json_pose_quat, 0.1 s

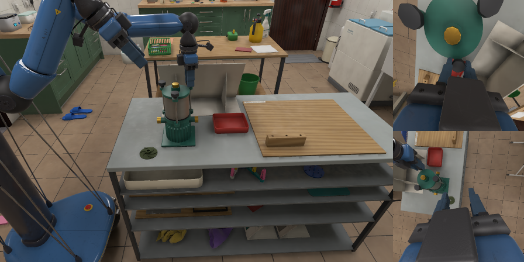R 569 -61 450, 54 17 -82, 30 -95 0, 49. L 698 194 260, 0 0 -100, -23 97 0, 30. Base. Camera 729 -718 682, -1 80 -59, 100 0 -1
{"right": {"position": [0.569, -0.061, 0.450], "rotation": [0.044, -0.943, -0.144, -0.295], "gripper": 0.049}, "left": {"position": [0.698, 0.194, 0.260], "rotation": [0.001, 0.117, -0.993, -0.001], "gripper": 0.030}, "base": [0.000, 0.000, 0.000]}

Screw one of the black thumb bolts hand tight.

{"left": {"position": [0.698, 0.195, 0.261], "rotation": [0.001, 0.118, -0.993, -0.001], "gripper": 0.043}}
